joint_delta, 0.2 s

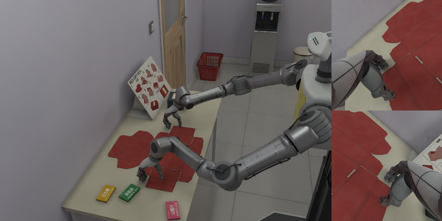R joints 53 31 -51 64 45 -67 39, 781 -228 886, -24 0 -97, 97 0 -24, 54, tips 13 16 134, 25 86 135, 6 86 135, -11 87 131. L joints 50 30 -46 69 41 -71 39, 769 223 891, -24 0 -97, -97 1 24, 79, tips 11 -4 134, 25 -99 135, 6 -99 135, -11 -99 131. Torso joints 826. Base. Camera 328 1319 2064, 26 -79 -55, -96 -28 -5

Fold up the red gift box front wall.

R492494497492493512501499t500500500i500500500m500499500r500500500 L492495497492493514499499t500500500i501500500m500500500r500500500 B500500500
